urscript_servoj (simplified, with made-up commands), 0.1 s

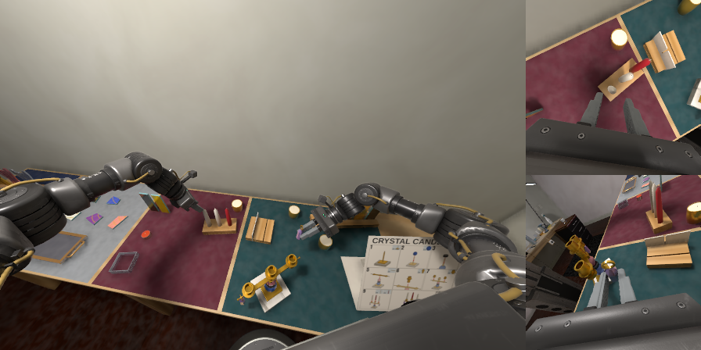R joints 35 56 -54 92 -58 32 -144, 422 -250 998, -7 88 -47, 96 -6 -26, 18. L joints 80 22 -95 71 -59 0 -106, 639 134 1020, 15 -31 -94, -90 -44 0, 38. Torso joints 916. Base. Camera 131 -21 1618, 71 -18 -68, -25 -97 0
right: servoj([0.6043, 0.9772, -0.9338, 1.6027, -1.0158, 0.5508, -2.5078])
right: rq_move(214)
left: servoj([1.4010, 0.3913, -1.6630, 1.2473, -1.0350, -0.0065, -1.8516])
left: rq_move(168)
set_torso([0.916])
set_base([0.000, 0.000, 0.0000])

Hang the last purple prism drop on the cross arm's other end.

right: servoj([0.6488, 0.9621, -1.0230, 1.5732, -1.0552, 0.5082, -2.7003])
right: rq_move(223)
left: servoj([1.4008, 0.3914, -1.6631, 1.2461, -1.0348, -0.0055, -1.8526])
set_base([0.000, 0.000, -0.0001])
